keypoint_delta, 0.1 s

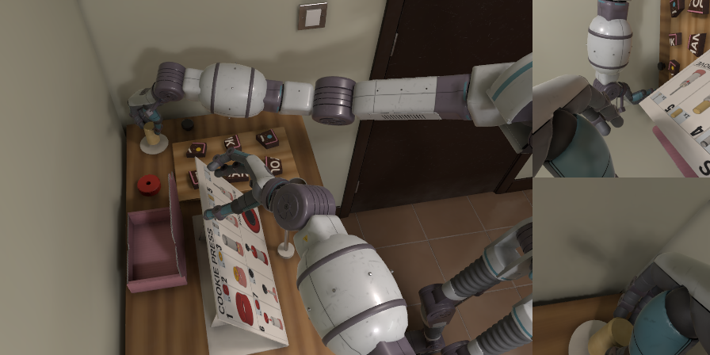R -367 1071 1012, 0 100 0, -83 0 56, 34, tips 21 30 153, 30 85 154, 6 83 154. L -109 804 573, -86 50 6, -7 0 -100, 92, tips 21 -2 154, 30 -114 155, 5 -114 154. Base. Camera 2022, 0 80 60, 100 0 0

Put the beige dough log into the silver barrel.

R509452495490500512510500488t501503499i500498500m500499500 L501500500499499495500499504t500501500i500500500m500500500 B500500500
